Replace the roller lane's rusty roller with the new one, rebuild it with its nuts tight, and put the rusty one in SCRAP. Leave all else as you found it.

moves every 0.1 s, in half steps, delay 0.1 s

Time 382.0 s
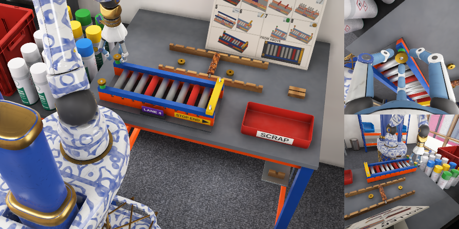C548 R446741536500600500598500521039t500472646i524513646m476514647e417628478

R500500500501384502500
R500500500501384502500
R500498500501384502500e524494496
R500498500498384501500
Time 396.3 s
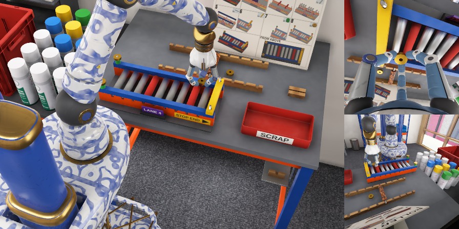C548 R524736494501600500411500546024t500480646i516510645m483510646e468625459

R523492419498426501500
R517496436498440501500
R511500459500462500500
R507502478500482500500
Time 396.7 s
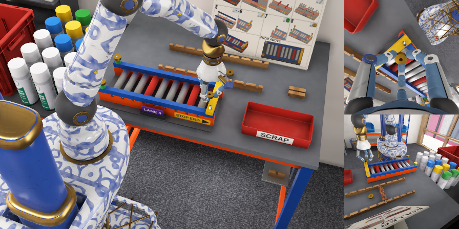C548 R529734477500600499400500492024t500479646i517509646m483510646e469623449

R503502491i493495497m506495497
Rt500506497i495496497m504496497
hold
hold
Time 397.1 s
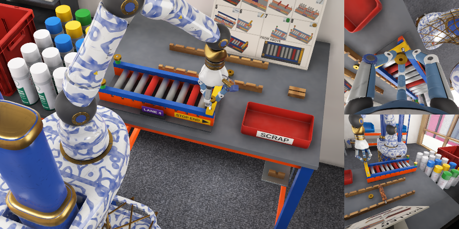C548 R530734474500600499401500484024t500479646i517509646m483510646e470623447

Rt500506498m505496498
hold
hold
R499502498
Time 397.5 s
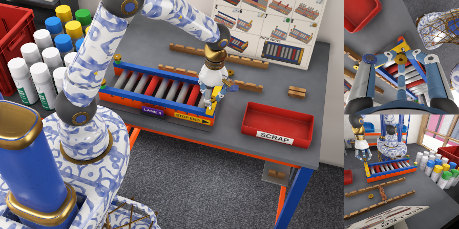C548 R530734474500600499401500485024t500479646i517509646m482510645e470623448

R499504496
R500508493
R500508493
R498508494
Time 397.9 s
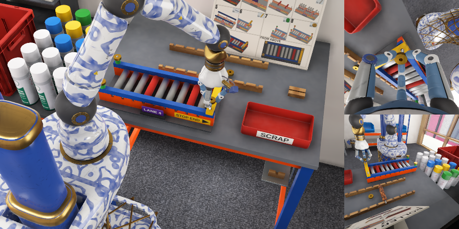C548 R530735473500600499401500485024t500479646i517509646m482510645e470623447

R498508497503500501500
R499510498
R500510500500500500500
R500510500
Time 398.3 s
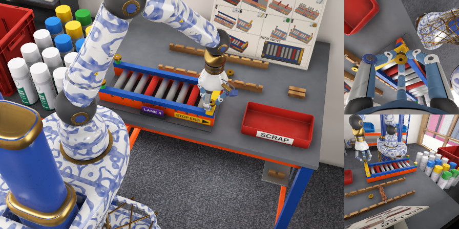C548 R529737472500600501401500485024t500479646i517509646m482510645e471623447

R500510500
R500508500
R500506500
R500506500
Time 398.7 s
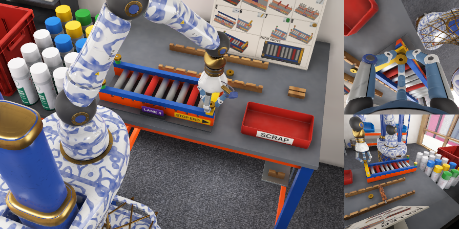C548 R529740472500600500401500485024t500479646i517509646m482510645e472624448

R500506500
R501504502
R501504502t500507497i493494497m506494497
R500500500t500508496i491493496m507493496
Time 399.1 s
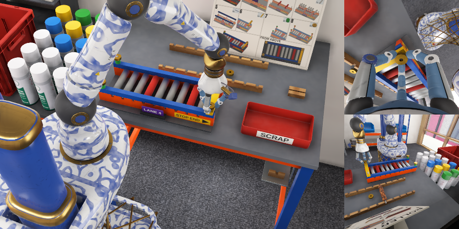C548 R529740472500600500401500485024t500480646i517509646m482510645e473624448

Rt500509497m508493496
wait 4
R501500502500546500500
R501500502500594500500
R501500502500616500500
R500500500498616501500t500508496i490494495m507492496
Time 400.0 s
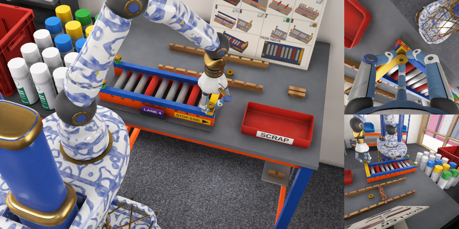C548 R529740472500600500402500518024t500480646i517509646m483511645e472624449

R500502500498616501500
R500502500500616500500
R500500500500616500500
R500500500498614501500
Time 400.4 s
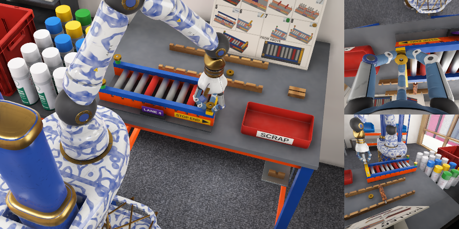C548 R529741472500600500440500580024t500480646i517510646m483510645e470625454

R500500500498616501500
R502500499497616499500e489506534
R502500499498614501500
R499500498500614500500
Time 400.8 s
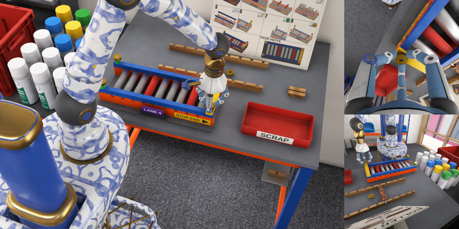C548 R529741472500600500532500595024t500480646i517510646m483510645e468626460

R499502498500616500500
R499500498497616499500
R499500498498616501500
R499502498500614500500e487514538
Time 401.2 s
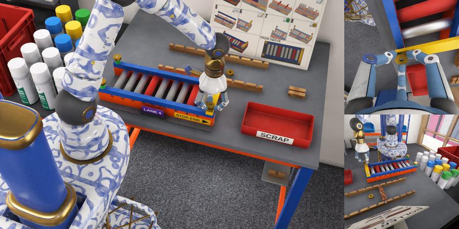C548 R529741472500600500592500539024t500480646i517510646m483510645e466627466

R499500498500616500500
R497500499498616501500
R497502499498616501500
R497502499498616501500
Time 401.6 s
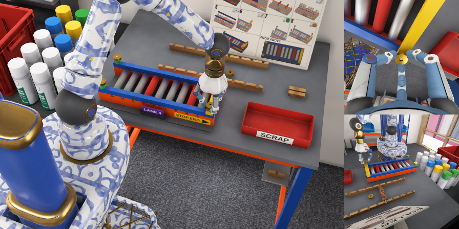C548 R530741472500600501594500467024t500480646i517510646m483510645e463630473

R497500499498616501500
R497500499498618501500
R497502499498616501500e487530545
R497502499499614498500
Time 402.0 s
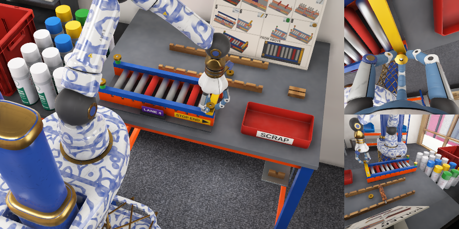C548 R530741472500600500526500403024t500480646i517509646m483510645e461635481

R498500501499616498500
R498500501498616501500
R498502501499616503500
R498502501500614500500
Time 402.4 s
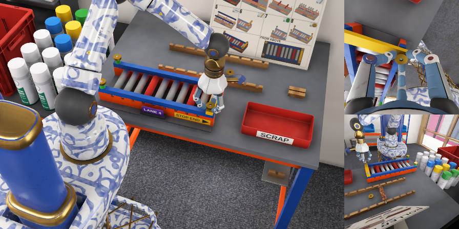C548 R529741472500600500444500417024t500480646i517509646m483510645e459641490

R498502501498616501500i489494495m506491496e492542539
R500500500498612501500
R501500502500594500500
R500500500500578500500
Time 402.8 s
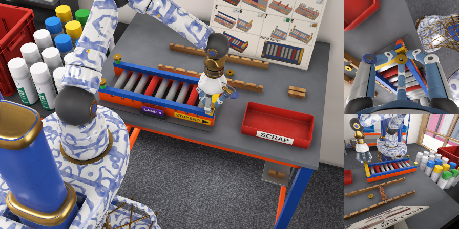C548 R529741472500600500401500486024t500480646i517509646m483510645e457649497

R500502500498570501500e499544527
R503502501498550501500e500562536
R501500502500524500500
hold
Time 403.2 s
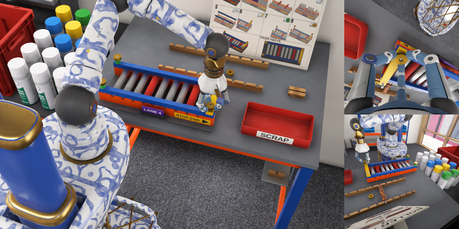C548 R529741472500600500406500535024t500480646i516510646m482509645e456658503

hold
R502500499500492500500t500506498i494495497m505495498
R501500497500482500500t500502499i498499499m502499499
R500500500500466500500t500499500i501500500m499500500e502494496
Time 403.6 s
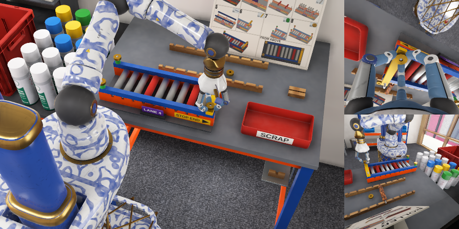C548 R529741472500600500407500536024t500480646i517510646m482509646e456659503

R500500500500446500500t500498500i501500500m499501500
R500498500500416500500t500498500i502500500m499501500
R500496500500392500500t500498500i502501500m498501500e502466477
R500496500502384499500t500497500i504502500m497502500
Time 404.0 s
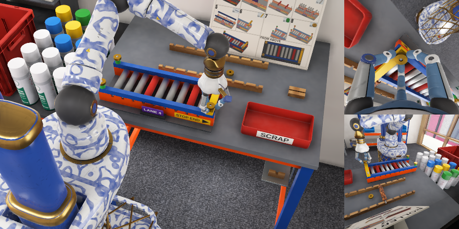C548 R529741472500600500400500496028t500477646i518511646m480510646e456655501

R500496500502380499500
R499498498500380500500t500498500i504502500m498502500e504462471
R500498500500378500500t500498500m498502500
R501498502500378500500
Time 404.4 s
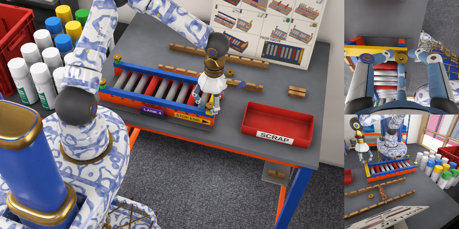C548 R529740472500600500438500421035t500474646i522513646m478512646e457647495

R500498500502378499500e508464466
R500500500503378501500m499501501
R500500500500380500500
R500498500500380500500
